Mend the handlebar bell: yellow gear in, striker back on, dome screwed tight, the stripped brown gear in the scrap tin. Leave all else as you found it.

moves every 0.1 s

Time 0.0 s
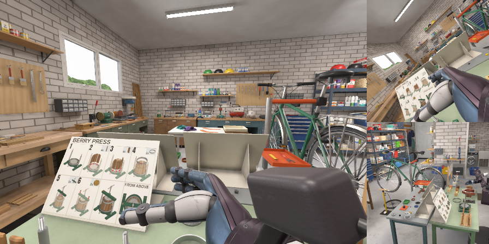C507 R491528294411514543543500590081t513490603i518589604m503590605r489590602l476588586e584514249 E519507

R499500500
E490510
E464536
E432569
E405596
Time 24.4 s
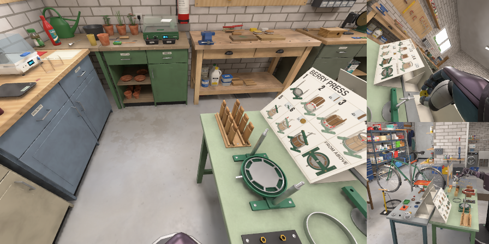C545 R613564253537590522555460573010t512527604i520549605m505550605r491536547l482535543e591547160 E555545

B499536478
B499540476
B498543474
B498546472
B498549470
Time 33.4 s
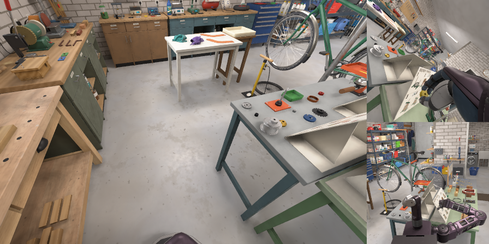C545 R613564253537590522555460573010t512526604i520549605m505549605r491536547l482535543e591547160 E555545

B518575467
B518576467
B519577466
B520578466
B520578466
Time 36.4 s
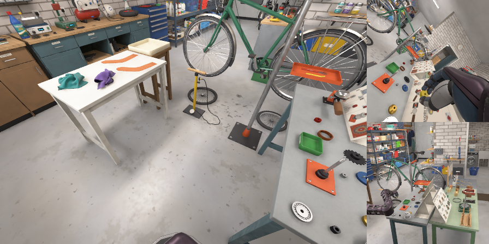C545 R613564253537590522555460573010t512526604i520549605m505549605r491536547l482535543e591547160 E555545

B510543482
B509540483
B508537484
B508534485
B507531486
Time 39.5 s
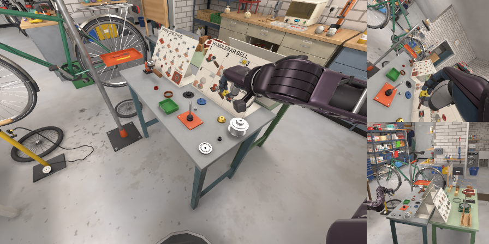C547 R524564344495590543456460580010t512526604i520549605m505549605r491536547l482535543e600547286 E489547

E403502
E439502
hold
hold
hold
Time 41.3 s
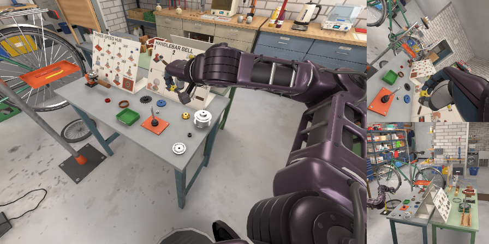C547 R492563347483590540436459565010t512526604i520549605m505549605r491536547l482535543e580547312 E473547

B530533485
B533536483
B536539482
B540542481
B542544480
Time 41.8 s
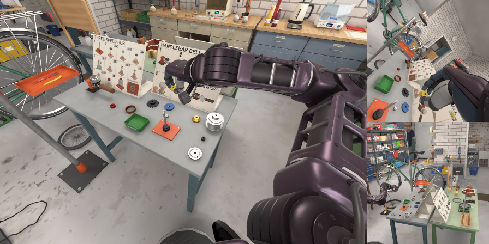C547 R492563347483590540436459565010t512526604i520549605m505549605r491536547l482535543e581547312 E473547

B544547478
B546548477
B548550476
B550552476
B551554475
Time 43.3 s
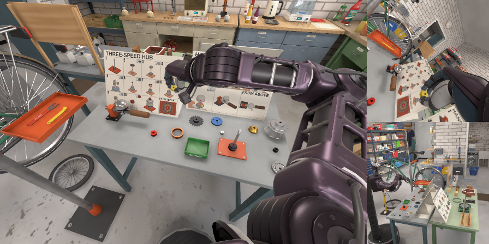C547 R492563347483590540436460565010t512526604i520549605m505549605r491536547l482535543e581547312 E473547

B552555474
B551553475
B549551476
B548550477
B545548478
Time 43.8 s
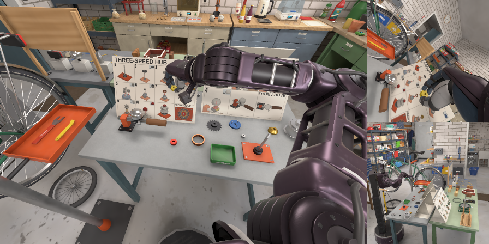C547 R492563347483590540436460565010t512526604i520549605m505549605r491536547l482535543e581547312 E473547

B543545479
Rt500510497m500496498 B540543480
B538540481
B535537482
B533535484
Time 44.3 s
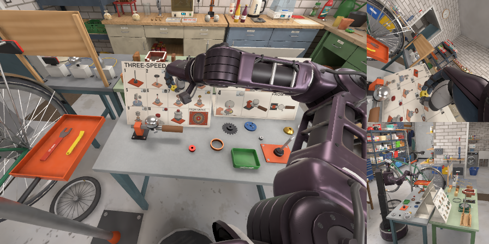C547 R492563347483590540436460565010t512527604i520549605m505550605r491536547l482535543e581547312 E473547

B529532486
B527529487
B524525488
B520521490
B516517492
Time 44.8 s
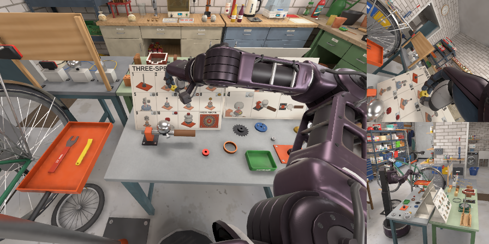C547 R492564347483590540436460565010t512527604i520549605m505550605r491536547l482535543e582547312 E473547

B513514493
B509511495
Rt502510497 B506507497
hold
hold
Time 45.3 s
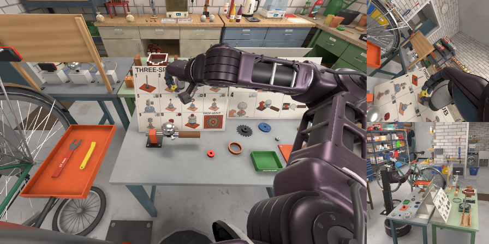C547 R492563347483590540436460565010t512526604i520549605m505550605r491536547l482535543e582547312 E473547

hold
hold
hold
hold
hold
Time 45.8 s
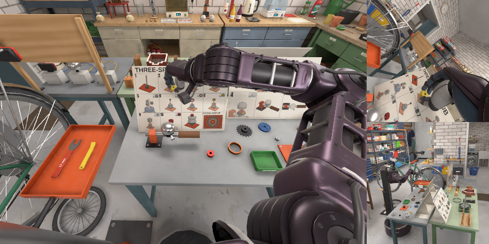C547 R492563347483590540436460565010t512526604i520549605m505550605r491536547l482535543e581547312 E473547

hold
R509512499497502499500
R519524500493505499500
R530537500492508499500
R534541500492509498500
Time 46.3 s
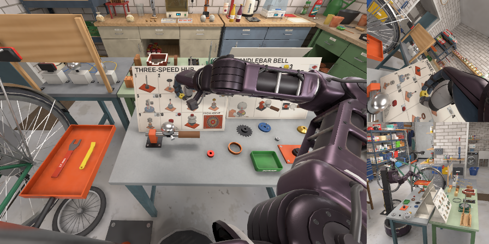C547 R500573347487593533440466572010t512526604i520549605m505550605r491536547l482535543e586549308 E473547

R536544498495510497500
R535544498497510498500
R535546498500510498500
R536546499500511498500
R536545499498510499500
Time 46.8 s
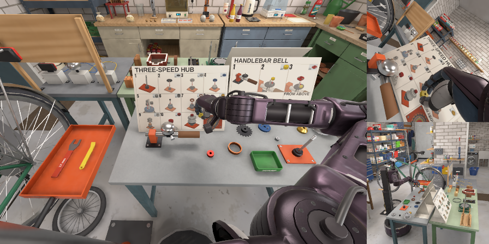C547 R518595346495595532452470583010t512526604i520549605m505550605r491536547l482535543e596554296 E473547

R534545500495510500500
R530548501490510500500
R523552501487510500500
R515553502484510500500
R508552501483509499500
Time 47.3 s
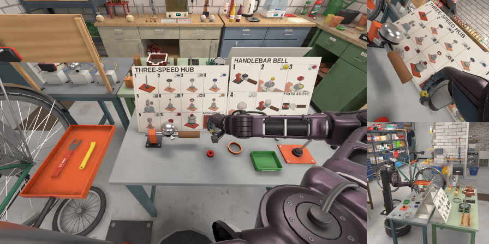C547 R530619346498599514467487593010t512526604i520549605m505550605r491536547l482535543e598556292 E473547

R503543501485507499500
R501535501489505498500
R500524501494503499500
R500517500
R499509499
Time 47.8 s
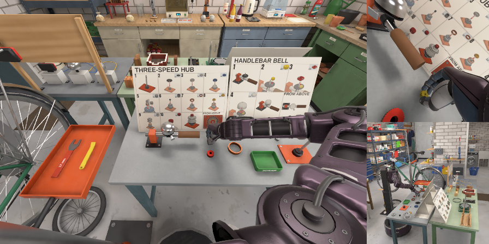C547 R531633346500600500473500596010t512526604i520549605m505550605r491536547l482535543e594560298 E473547

hold
hold
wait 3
R500499501
hold
hold
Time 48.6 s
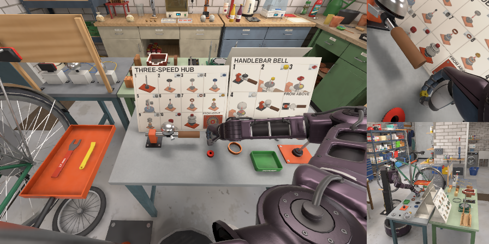C547 R531634346500600500472500596010t512526604i520549605m505550605r491536547l482535543e594561299 E473547

R499499499
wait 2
R499501500
R499503500
R499505499
R499506499
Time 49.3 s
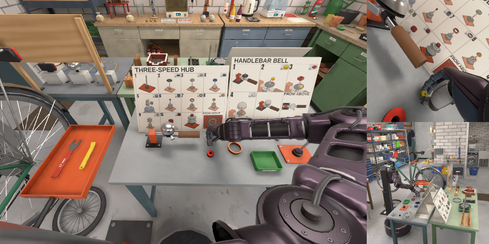C547 R531635346500600501472499596010t512526604i520549605m505550605r491536547l482535543e593561299 E473547

R499505499
hold
R499500499
hold
hold
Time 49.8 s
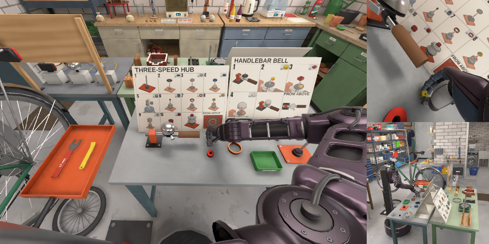C547 R531635346500600500472499596010t512526604i520549605m505549605r491536547l482535543e593561299 E473547

R500500500
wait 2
R499499499t501505499i500497499m500498500
Rt499500500i500499500m500499500
R499498499t500498500i500502500m500502500
R499496500t500496500i500504500m500504500
R499486500501501500500t500490500i501513500m500512500r500500501l500500501
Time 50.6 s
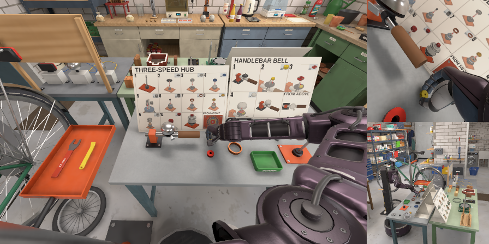C547 R531634346500600500473500596016t512523604i520552605m505553605r491536547l482535543e593561299 E473547

R499472499503501500500t501478500i500524500m500523500r500500503l501498502
R499457498508502500500t501472500i499530500m500529500r500499503l500498504
R498448497513502500500i499522500m500523500r500498505l500499503
R492447497516503501500i500512499r500499504l500500502
R484451497517503502500r500500503l501500501
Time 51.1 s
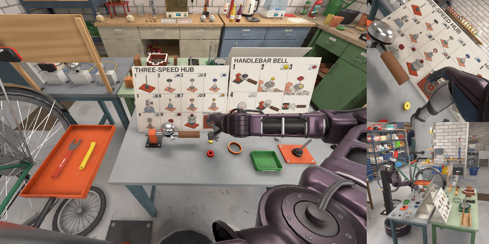C547 R529613346499598518476483596077t513494604i520584606m505584606r491534553l482533547e597557294 E473547

R467464498515504504500r500500502l501500501
R453476499512503506500l500500501
R449485501504502505500r500500501l500500501
R454490501496502503500r500500501l500500501e465501538
R457491501491502502500l500500501e461481538
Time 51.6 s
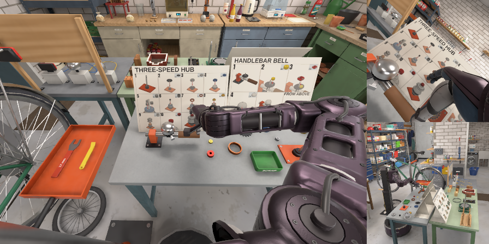C547 R510603346494596526482473595078t513493604i520584605m505584606r491534555l482533548e586560307 E473547

R453491501488502500500l500500501
R448491502486503498500l501500501
R447493502485503497500e438455531
R452495502487503496500e441456522
R465500500489502496500l500500501e454469512
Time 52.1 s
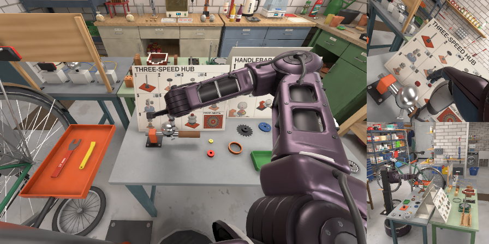C547 R487600347498600505486495599078t513493604i520584605m505585606r491534555l482533549e560542323 E473547

R477504499492501497500e467481507
R489505499496501498500e484491503
hold
hold
hold
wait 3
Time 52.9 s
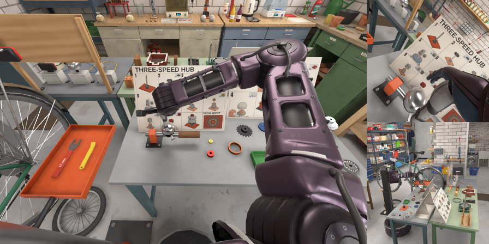C547 R483602347500600500487500599078t513493604i520584605m505585606r491534555l482533550e551537326 E473547

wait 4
R500500498
hold
hold
hold
R500504499500508500500t500505500i500495500m500496500e491494501
R501510499500516500500e480487501
R501513499500521500500m500496500e473484501
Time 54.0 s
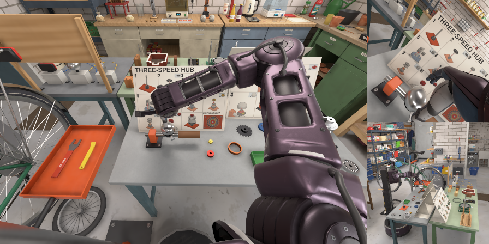C547 R483604347500600499496501600071t513497605i520580605m505582606r491534555l482533550e548535326 E473547

R501514499500521500500t500504501l500500499e470485500
R500513499501521500500t499500500m500500499l501500500e469486500
R500514499501521500500m500499500e468488499
R500513499500517500500t500499499e473494499
R500513499500514500500e477497499
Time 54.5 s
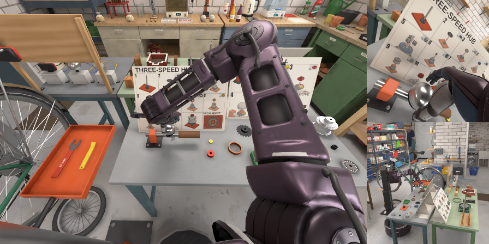C547 R484611347500600500530500595068t512499605i520579605m505580605r491534555l483533550e534529326 E473547

R500509499500521499500e471494497
R500504499500532499500e462490493
R499500499500540499500e459490491
R498499498500542500500e460490489
R499499499500542500500e466496491
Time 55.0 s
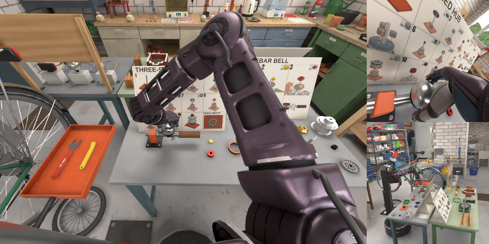C547 R484613347500600499573500569068t513499604i520579605m505579605r491534555l483533550e518526323 E473547

R499499499500540500500
R500500498500527500500
hold
hold
hold
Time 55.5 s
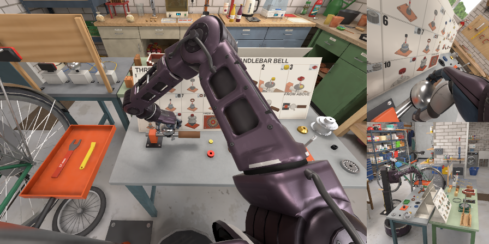C547 R484614347499600500593501537068t513499604i520579605m505579605r491534555l483533550e512527322 E473547

Rt500507500i500495500m500495500
R499499499500499499500
Ri500495500m500495500
R500499499500498500500t500506500i500495500m500495500
R500500499500498500500t500506500i500495500m500495500
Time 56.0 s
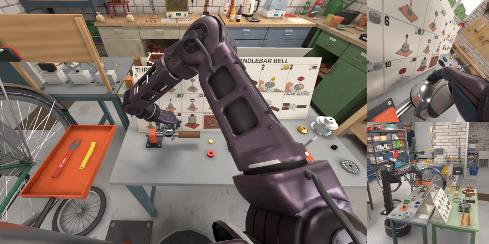C547 R484614347500600500592500538055t513505604i520573605m505574606r491534555l483533550e512527322 E473547

R500499499500497500500t500501500i500495500m500495500
R500499499500496500500t500502500i500499500m500500499
R499499499500495500500t500510500i499497500m500497499l500500499
R499499499501495500500t500518499i499494500m500494499r500500497l500500498
R499499498501494500500t500522498i499491500m500492499
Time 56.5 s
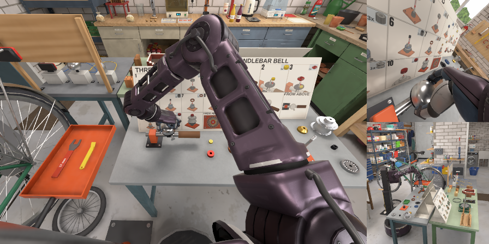C547 R484613347500600500590500544052t513507604i520572605m505571605r491534555l482533549e512527322 E473547

R500499499500486500500t500520498m500491499l501500498
R500499499500475500500i500489500r500500498l501500498e507490498
R500499500500460500500i500489499r500500498
R500500499500447500500t496520497r500500498l500500498e532493504
R499500499500439500500e552503510
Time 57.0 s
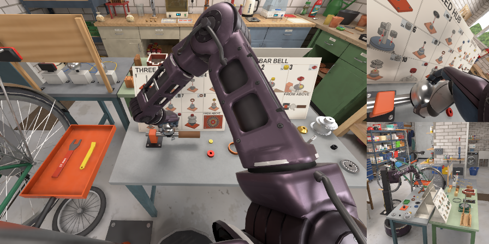C547 R484613347500600500559500581051t515508605i519572605m504571605r492534551l483533546e519523322 E473547

R499500499500437501500r500500498l500500498e569519513
R499499498500437501500e580531511
R500499498500437501500e583539504
R500499498500437500500t502519498r500501498l500501499e576543497
R500499499500439500500e561532491
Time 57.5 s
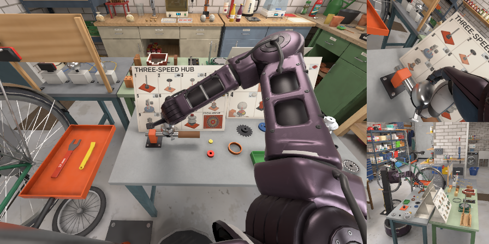C547 R484613347501600499461501592051t511508604i520572605m505572605r492534549l482533544e552536325 E473547

R500499499500446501500
R500499498500454501500
R500499498499459501500
R500499499500464500500e498487498
R499498500500468501500e503505500
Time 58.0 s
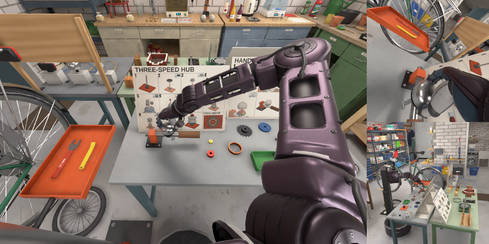C547 R484613347501600500408501539051t511509604i520572605m504572605r492535548l482534544e561535322 E473547

R499499499500470500500e508525502
R499499499500470500500e510535502
R500499499500463500500
R500498499500451500500t503519498r500501499l500501499
R499498498500441501500
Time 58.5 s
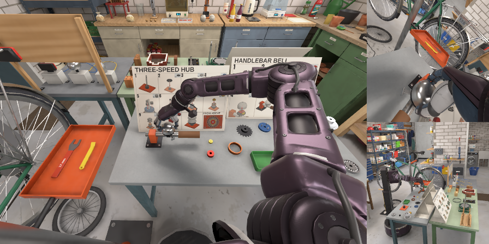C547 R484613347501600500402501482051t512508605i520572605m505572605r492535548l482534543e561549324 E473547

R499498498500437501500
R499498497500444501500
R499498497500455500500e460500509
R500498497500463500500
R500498496500467499500
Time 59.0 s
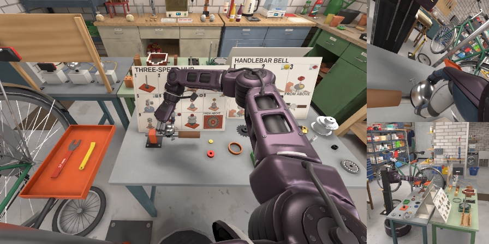C547 R484613347499600500448499415051t513507605i520571605m504571605r492536547l482535543e544554328 E473547

R500498497501476499500e463465501
R500498499501488499500
R501498499i499492500m501493499
hold
Rt500522497
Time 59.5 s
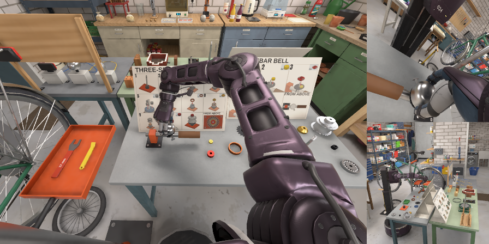C547 R484613347499600499467499405051t513507605i520571606m505570606r492536547l482535543e534546329 E473547

Rt500514499i500494500m500495499
R501499498501501499500t500503500i500498500m500498500
R501499498501503500500t501498500i500501500m500501500
R500500498500507500500t501496500i500503500m500503500
R500500499500516500500t501494500i500507500m500508500r500500501l500500501e516504500
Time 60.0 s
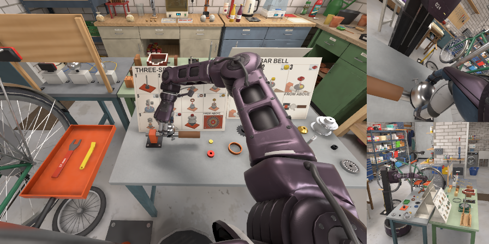C547 R484613347500600500462500408057t513503605i520573606m505573606r492536547l482535543e535545329 E473547

R500501499500533499500t501494500r500500503l500499503e534508498
R501501499501548499500t500497500r500499503e552511494
R501500499500558500500r500498505l501498504
R500498499501560501500r500499503l500500503
R499498499500558501500r500500503
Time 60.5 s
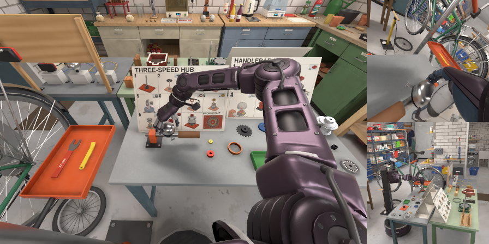C547 R484614347501600500407501464067t513499605i520578606m505579606r492534552l482533548e555547326 E473547

R498499498501554501500t499501500r500500503l500500501e525480489
R499499498500543501500l500500501
R499499498500532501500l501499502
R499499499500525501500l500500501
R499499498500523500500e485469497
